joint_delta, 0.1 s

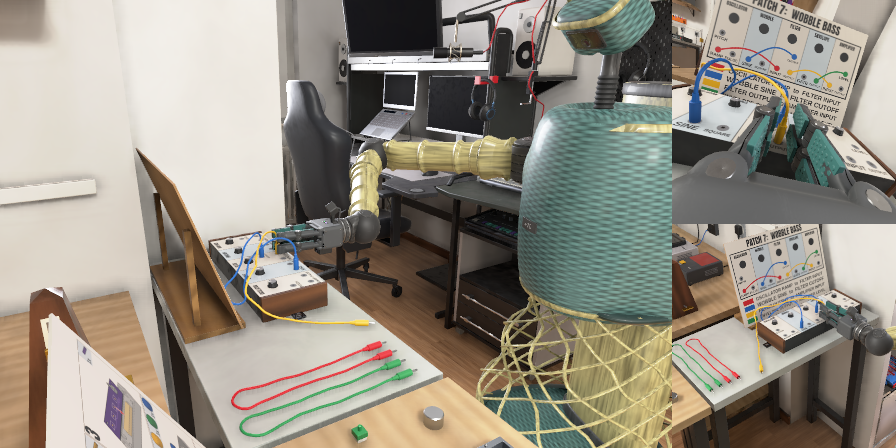R joints 87 46 77 122 -19 58 105, 809 -40 81, 94 35 2, 35 -94 0, 19. Torso joints 465. Base. Camera 846 1029 471, -15 -94 -31, -99 16 -1

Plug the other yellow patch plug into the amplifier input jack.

R500503500504500501499506 B500500500
